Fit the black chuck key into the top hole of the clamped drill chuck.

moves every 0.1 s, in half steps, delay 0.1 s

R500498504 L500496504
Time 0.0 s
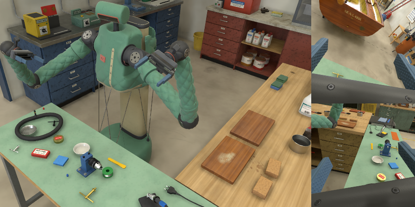C534 R347677597587512451458466416110e290769701 L503630489437520425424468556110e566736563

B500499505
B500496518
B500493535
R502496504 B501490549
B501488561
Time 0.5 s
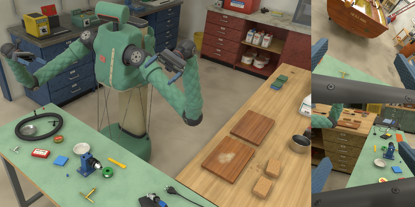C534 R354677591590512458464466413110e290769694 L518630494442520421420468551110e573736570

B501487566
B500486568
B500487561
B500490552
B501493538
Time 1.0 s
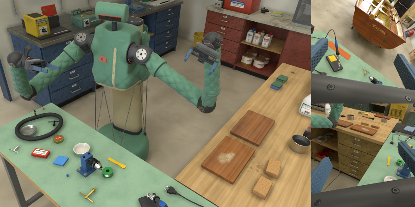C534 R380677576597512479484466407110e295769661 L561630518461520410411468532110e598736604

B500496519
hold
hold
hold
hold
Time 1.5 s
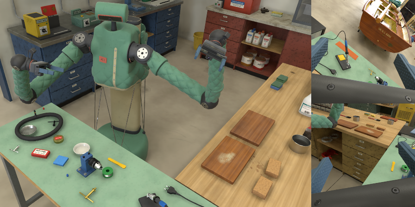C534 R387677573598512484489466407110e298769651 L570630524466520408409468527110e605736615

hold
hold
R493508505504504504495 B500500500
R487522508509508507481
R477540511516514512500
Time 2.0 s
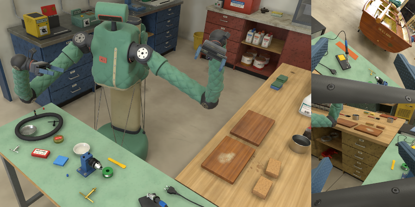C534 R386678573597514482488468406110e297768652 L570631524466520408409468527110e605736615

R469552512520520516477
R465558510522522518500
R465562512522524518486
R467566510522526518500
R467566510522528516487
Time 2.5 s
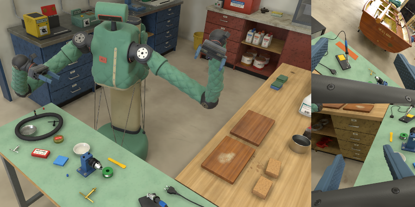C534 R379693575590532469473483405065e284766666 L570630524466520408409468527110e605736616

R469564510522528516500
R469564512520528516487e469490548
R469564512520528514500
R471566509520530514486
R471564509518530514500
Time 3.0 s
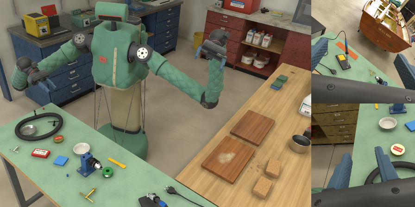C534 R372709577576548457454494412039e274762681 L570630524466520408409468527110e605736616

R473564509518530512495
R473566509518532512500
R475564507516532512500
R475564507513532511500
R475566509513532511500
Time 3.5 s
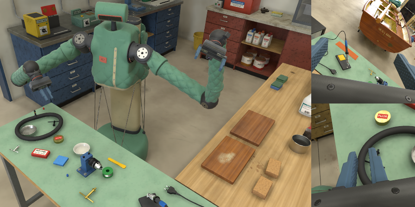C534 R364729579554564446429501430020e269760692 L570630524466520408409468527110e605736615

R477560509511532511500
R483552506509528509500
R486540504507522507500
R493524505504514504500
R495510505
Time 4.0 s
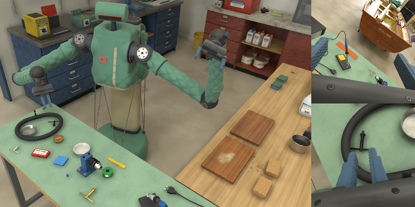C534 R360742580536572441415500448020e268761697 L570630524466520408409468527110e605736615

hold
hold
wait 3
R500496504
hold
R498496504
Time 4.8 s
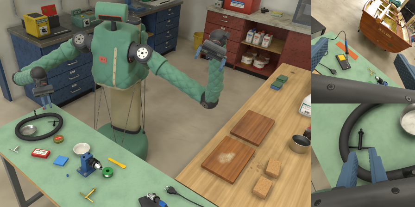C534 R359743580534573441413500450020e268761697 L570630524466520408409468527110e605736615

hold
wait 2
R509508491
R518522478
R528536465
R530544460
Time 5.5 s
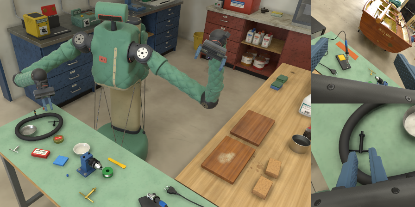C534 R361746578534573441413500450020e269763695 L570630524466520408409468527110e605736616

R528548465
R525548471
R518542480
R513534486
R507522493
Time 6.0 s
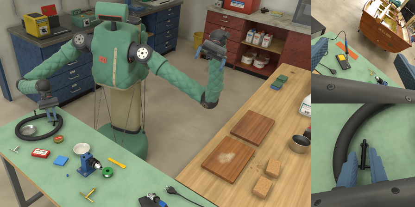C534 R368759569534573441413501450020e276771689 L570630524466520408409468527110e605736615

R504512498
R500506500
hold
hold
R498496504500500500480
hold
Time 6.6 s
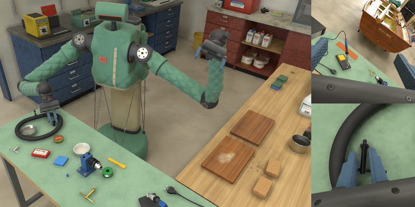C534 R369762567534573441413500450020e278773689 L570630524466520408409468527110e605736616

R498498502
hold
hold
hold
R498498496
R493496491
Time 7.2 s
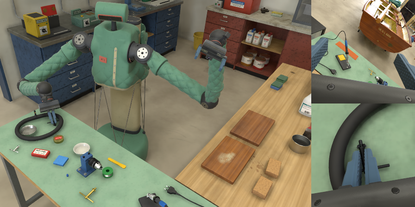C534 R369762567534573441413500450007e278773689 L570630524466520408409468527110e605736616

R490496485
R488494479
R485486478
R488474479
R494456483
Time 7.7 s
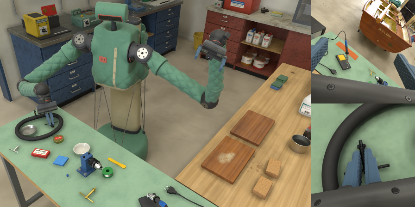C534 R367761563534573441413501450007e278772687 L570630524466520408409468527110e605736615

R504438483498498502500
R523420473495496507500
R540412459491492513500
R554418445487482528500
R561430439480476539500
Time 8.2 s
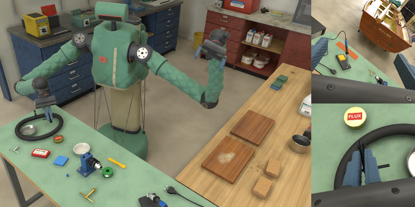C534 R369747557533573440414497448007e280765672 L570630524466520408409468527110e605736616

R569440432477470547500
R572448429480470549500
R572456427482470550500
R574462425482470550500
R572468425484470552500
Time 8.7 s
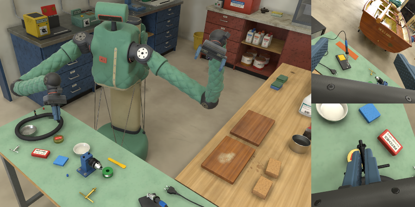C534 R388731536519573434442454433007e291748643 L570631524466520408409468527110e605736616

R576472423486468554500e573428405
R576476423490470554500
R576478425492470555500
R576482425494470555500
R576484425496470555500
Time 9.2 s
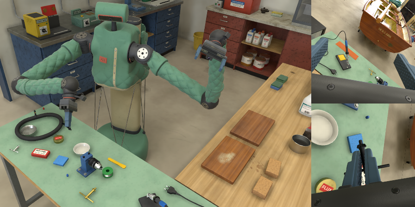C534 R408724515502571430491430429007e308727620 L570631524466520408409468527110e605736616

R578488422499472557500
R578492423501472558500
R578496424503472556500e620436442
R576498425506472556500
R574504425509474557500
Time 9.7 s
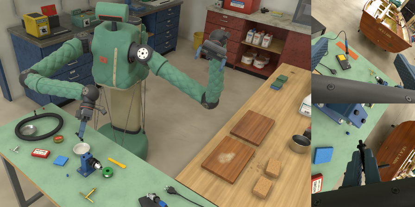C534 R427723496486568428539437433007e333705603 L570631524466520408409468527110e605736616

R570508429511474557500
R563512438515474557500
R554516447517476556500
R540522461515482547500
R527524473512486535500
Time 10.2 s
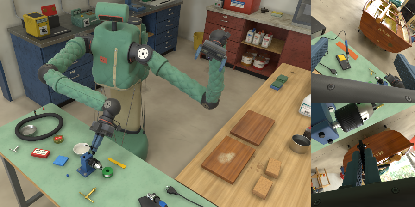C534 R447726476466563430580481444007e366690595 L570631524466520408409468527110e605735616

R514522486508490519500
R506516497503496506500
R498508502e526528497
R498502502500500500500e528522497
hold
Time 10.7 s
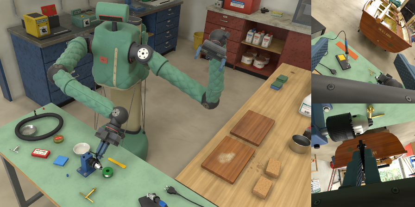C534 R451731472461561431586498449007e377690594 L570630524466520408409468527110e605735616

hold
R500496504
hold
R498496504
R497496506
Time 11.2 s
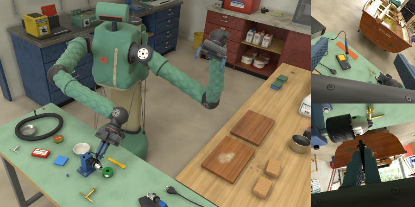C534 R451731472461561432586498449007e377691594 L570630524466520408409468527110e605735616

hold
hold
hold
R500500502
R498504504
R498504504500500502500
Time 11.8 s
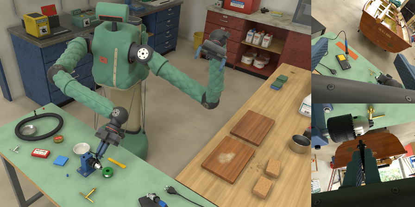C534 R451731472461561432586498449007e377691594 L570630524466520408409468527110e605735616

R498502504
hold
hold
R498496502
hold
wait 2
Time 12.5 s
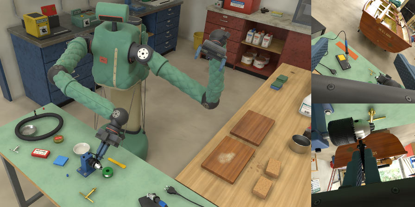C534 R451733472460561432586499449007e377691594 L570630524466520408409468527110e605735616

R498500504
R499502506
R498504504
R498502502
R498504502
R498504504
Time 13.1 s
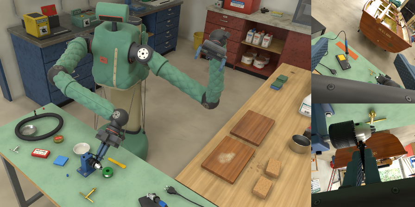C534 R451734472460561432586499449007e377692594 L570630524466520408409468527110e605735616

R498504504
R498502504
hold
hold
R498500502502502500517
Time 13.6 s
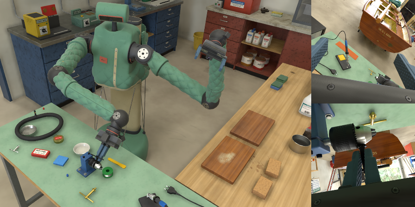C534 R451735472460560431586499449007e377693594 L570630524466520408409468527110e605735616

hold
hold
hold
R501496506
R503490510
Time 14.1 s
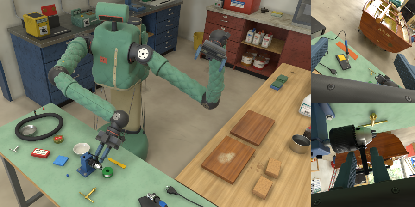C534 R451736472459561432585499448024e378693594 L570631524466520408409468527110e605735616

R506484515500500500508
R511478527
R519470538500500500514
R526460549
R531454557500500498514e514490498
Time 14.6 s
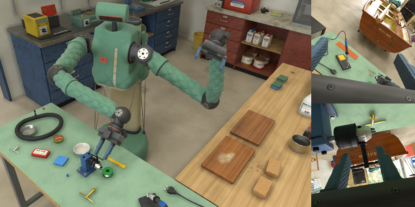C534 R454732477459561432585499448046e376690594 L570631524466520408409468527110e605735616

R533454563e510490501
R531456559500500500500e516488500
R523464546e520492500
R516476530
R506488515
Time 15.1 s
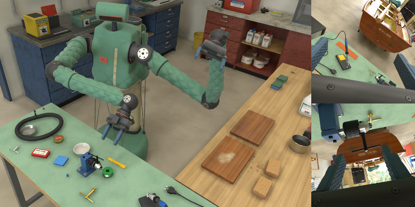C534 R462722491460561432586499449060e375685594 L570630524466520408409468527110e605735616

hold
hold
hold
hold
hold
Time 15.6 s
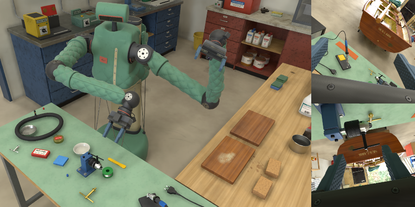C534 R463721492460561432586499448060e375684594 L570631524466520408409468527110e605735616

hold
hold
hold
hold
hold
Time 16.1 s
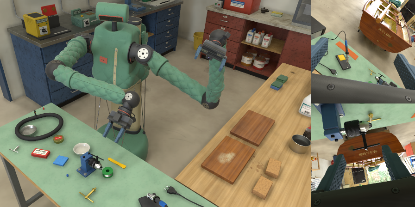C534 R463721492460561432586499448060e375684594 L570630524466520408409468527110e605735616

done
